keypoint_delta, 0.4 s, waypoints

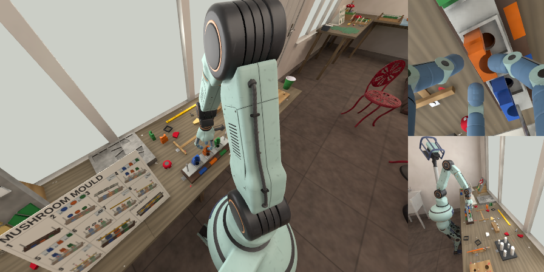R 9 619 433, 0 100 -3, -20 -3 -98, 29, tips 0 -22 146, 19 11 147, -19 11 147. Base. Camera 725, 0 78 63, 100 0 0

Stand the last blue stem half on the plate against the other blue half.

R461455453498501506500501497t500499500i501501500m499500500 B500500500
